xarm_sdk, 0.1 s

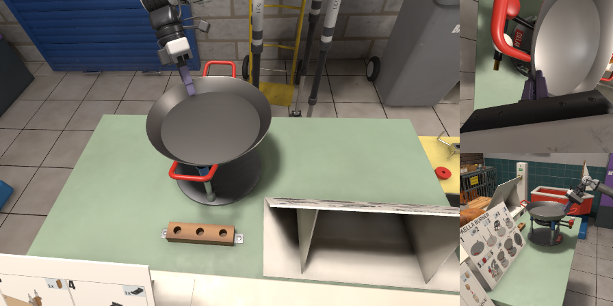R 724 -356 195, 46 25 -85, 76 39 53, 3. Base. Camera 1257 -210 616, -61 -7 -79, -3 100 -7
arm.set_servo_cartesian([724.2, -355.6, 194.9, 148.3, -0.4, 117.5])
arm.set_gripper_position(23)
base.move(0.0, 0.0, 0.0)

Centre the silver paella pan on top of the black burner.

arm.set_servo_cartesian([723.9, -355.8, 187.7, 146.3, -0.1, 117.6])
arm.set_gripper_position(0)
